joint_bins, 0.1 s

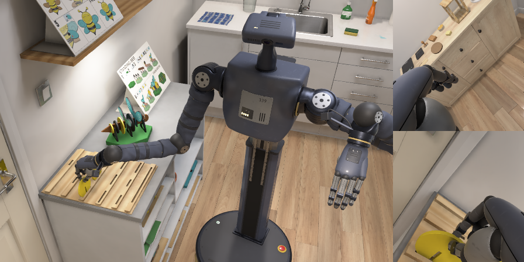R joints 14 13 29 89 -34 -71 49, 469 -604 91, 5 -25 -97, 19 -95 26, 0, tips 16 39 124, 16 56 125, 6 44 71, -10 40 63, -21 39 56. L joints 56 79 -17 125 83 -98 38, 422 358 457, 0 0 -100, -100 0 0, 96, tips 15 12 123, 21 -106 124, 4 -106 125, -13 -107 122, -28 -104 102. Torso joints 791. Base. Camera 1286 347 1223, -71 -36 -60, -46 89 2

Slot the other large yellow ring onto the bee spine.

129 128 128 131 129 125 125 0 128 128 128 128 128 128 128 128 128 128 128 128 128 128 127 128 128 128 128 128 128 128 255 128 128 128 128 128 128 128 128 128 128 128 128 128 128 128 128 128 128 128
